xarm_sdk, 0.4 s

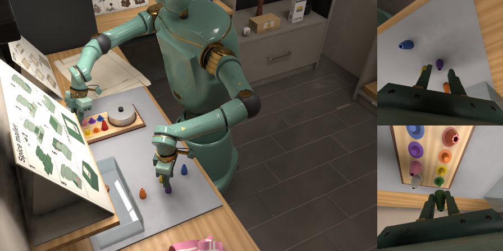R 656 17 104, 32 9 -94, -28 96 0, 26. L 497 464 77, -1 0 -100, 74 67 -1, 40. Base. Camera 905 1192 1084, -42 -61 -67, -82 57 0
right.set_servo_cartesian([655.7, 17.2, 103.9, 180.0, 19.3, -163.5])
right.set_gripper_position(197)
left.set_servo_cartesian([496.7, 464.2, 77.5, -179.5, -0.3, 132.2])
left.set_gripper_position(308)
base.move(0.0, 0.0, 0.0)

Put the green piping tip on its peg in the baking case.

right.set_servo_cartesian([661.7, 18.4, 101.4, 180.0, 19.7, -167.6])
right.set_gripper_position(170)
left.set_servo_cartesian([496.7, 463.8, 77.7, -179.5, -0.2, 132.2])
base.move(0.0, -0.2, 0.0)
